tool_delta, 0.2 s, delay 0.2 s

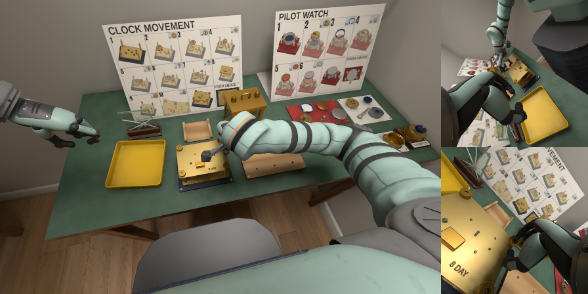R 17 447 280, -1 100 0, -22 0 98, 14, tips 14 22 90, 14 60 92, 5 37 61. L -279 322 197, 0 100 0, -98 0 -20, 13, tips 14 -22 91, 14 -57 92, 6 -36 62. Base. Head -12 53. Camera 533, 2 86 52, 100 -2 0

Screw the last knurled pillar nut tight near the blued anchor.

R494521500500499496499t499499500i501496499m500500500 L501499499500500500501t501500500i500500500m500500499 B500500500
